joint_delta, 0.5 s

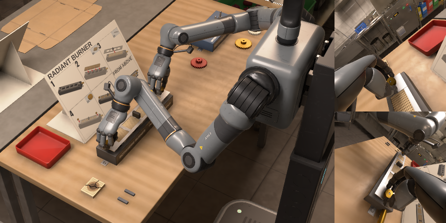R joints 40 46 -49 105 81 -63 -36, 518 -46 904, 1 1 -100, 4 100 1, 25, tips 16 25 124, 25 67 124, 6 65 124, -13 40 66. L joints 19 15 -19 94 -17 -115 98, 541 295 903, 1 0 -100, -7 -100 0, 23, tips 17 -26 124, 25 -65 125, 6 -66 125, -13 -40 67. Torso joints 707. Camera -266 1338 2277, 35 -64 -69, -88 -48 0

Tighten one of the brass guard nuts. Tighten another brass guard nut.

R500500500500500500500496t500498500i500493500m500496500r500500499 L500500500500500500500480t503471490i499515495m500514494r500500497
